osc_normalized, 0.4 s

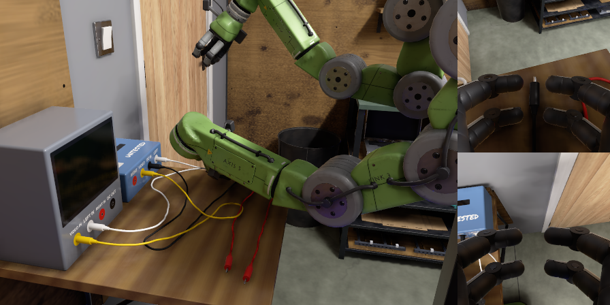R 575 -336 1132, 60 -9 -80, -14 -99 0, 19, tips 18 -18 131, 18 18 131, -18 18 130, -18 -18 130. L 442 -168 884, -25 -72 -64, -95 32 0, 19, tips 18 18 130, 18 -17 131, -18 -18 130, -18 18 131. Base. Camera 288 749 1324, 18 -91 -38, -98 -20 1

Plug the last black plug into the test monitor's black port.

[0.000, 0.000, 0.000, 0.000, 0.000, 0.000, 0.69, 0.000, 0.000, 0.000, 0.000, 0.000, 0.000, 0.000, 0.000, 0.000, 0.000, 0.000, 0.000, -0.022, -0.049, -0.051, 0.000, 0.000, 0.000, 0.69, 0.000, 0.000, 0.000, 0.000, 0.000, 0.000, 0.000, 0.000, 0.000, 0.000, 0.000, 0.000, 0.000, 0.000, 0.000]
